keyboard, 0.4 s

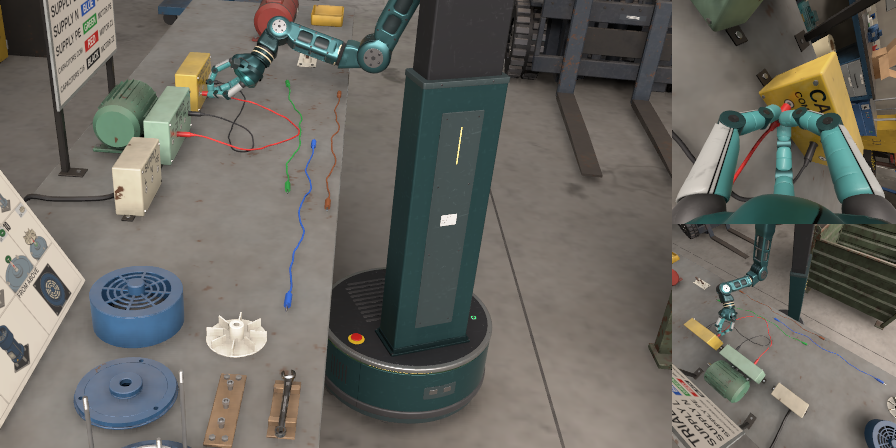R -296 754 2042, -84 54 1, -25 -41 87, 3, tips 0 -13 152, 2 1 146, -12 7 152. Base. Camera 815, 3 49 87, 100 -5 0

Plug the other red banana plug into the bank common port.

> z5 thumb 0 -12 5 index 6 4 3 middle -13 8 7
